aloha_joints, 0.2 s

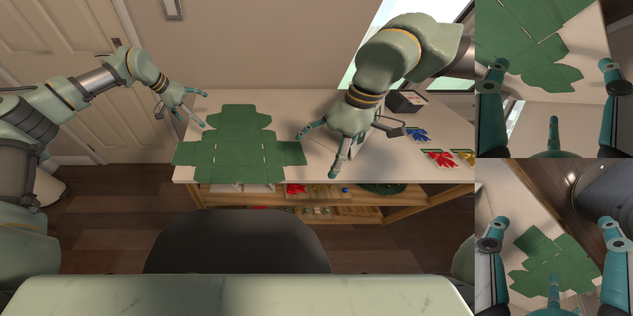R joints 118 54 -104 124 -106 108 103, 392 -249 178, 0 0 -100, -35 94 0, 142, tips 0 -82 147, 71 41 147, -71 41 147. L joints 90 41 -86 80 -99 75 102, 636 167 126, 26 -47 -84, 12 88 -46, 142, tips 0 82 147, 71 -41 147, -71 -41 147. Torso joints 301. Base. Head 0 52. Camera 102 0 509, 62 0 -79, 0 -100 0
[1.574, 0.710, -1.502, 1.398, -1.722, 1.312, 1.789, 1.00, 0.000, 0.082, 0.147, 0.071, -0.041, 0.147, -0.071, -0.041, 0.147, 2.068, 0.940, -1.816, 2.156, -1.844, 1.880, 1.794, 1.00, 0.000, -0.082, 0.147, 0.071, 0.041, 0.147, -0.071, 0.041, 0.147, 0.301, 0.000, 0.000, 0.000, -0.001, 0.901]

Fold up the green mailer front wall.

[1.626, 0.638, -1.550, 1.348, -1.764, 1.406, 1.988, 1.00, 0.000, 0.082, 0.147, 0.071, -0.041, 0.147, -0.071, -0.041, 0.147, 2.068, 0.940, -1.816, 2.156, -1.844, 1.880, 1.794, 1.00, 0.000, -0.082, 0.147, 0.071, 0.041, 0.147, -0.071, 0.041, 0.147, 0.301, 0.000, 0.000, 0.000, 0.000, 0.900]
